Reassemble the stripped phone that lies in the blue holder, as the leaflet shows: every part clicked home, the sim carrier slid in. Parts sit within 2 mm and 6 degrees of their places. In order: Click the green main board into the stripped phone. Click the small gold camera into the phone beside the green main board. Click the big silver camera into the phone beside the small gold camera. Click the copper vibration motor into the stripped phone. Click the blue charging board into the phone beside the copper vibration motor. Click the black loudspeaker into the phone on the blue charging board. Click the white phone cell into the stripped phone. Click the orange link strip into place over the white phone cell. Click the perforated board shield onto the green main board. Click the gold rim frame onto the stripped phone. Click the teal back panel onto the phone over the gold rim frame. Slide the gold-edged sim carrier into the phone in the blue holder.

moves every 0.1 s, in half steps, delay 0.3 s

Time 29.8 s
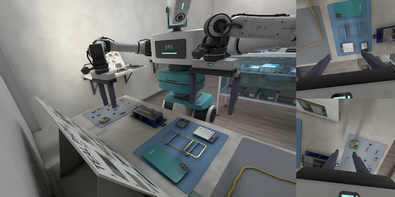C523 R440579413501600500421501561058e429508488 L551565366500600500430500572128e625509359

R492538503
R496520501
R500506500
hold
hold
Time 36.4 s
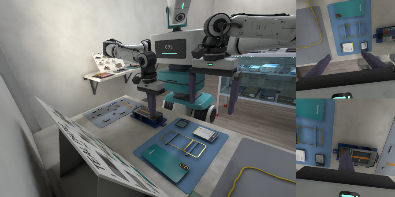C523 R498588399500600499430500571000e449510456 L551565366500600500430500572128e625509359

hold
R501514502
R501500502e502492499
R497482503502502499521
R476466516500504500500
R450462533500508500500
R430478549500512500500
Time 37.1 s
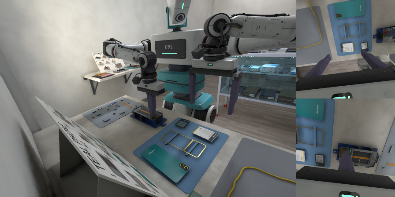C523 R498587399500600500430500571000e449508456 L551565365500600500430500572128e625509359

R417496555500514500500
R413506556500514500500e450494578
R414508558502514499500
R414504558502514499500
R414506558503514501500
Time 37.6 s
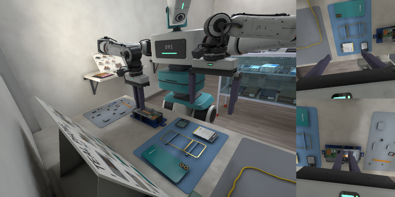C523 R478582412500600499438501579021e435505474 L551565365500600500430500572128e625509359

R414506558501514502500
R414506558500514500500
R414506558502516499500e486504578
R414506558503516501500e492502572
R415506556501514502500e495504575
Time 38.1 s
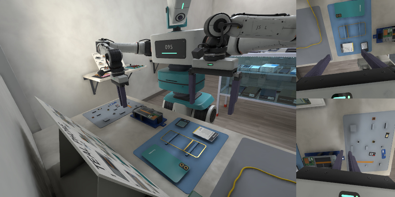C523 R454584428501600499450501586021e426508499 L551565365500600500430500572128e625509359

R419508554501512502500
R434518543501510502500 L500500500
R455532530502508499500
R477536514
R491532505501502502500
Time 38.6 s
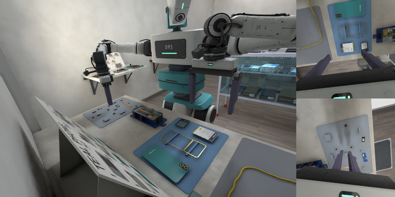C523 R432587443500600499461501592021e425510518 L551565365500600500430500572128e625509359

R498518501
R500506500
hold
hold
R500504500500494500500
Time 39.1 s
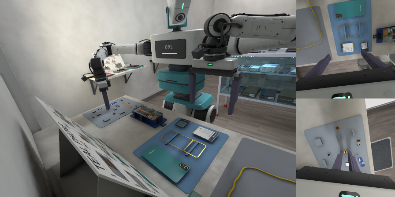C523 R429593445500600500463500593021e425513519 L551565365500600500430500572128e625509359

R500510500500488500500
R500516500500490500500
R500520500
R500514500
hold
hold
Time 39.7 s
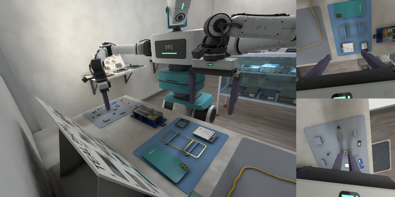C523 R429596445500600500457500590021e425514519 L551565365500600500430500572128e625509359

R500498500500500500479
hold
R500500500
hold
R500498500
R500482500
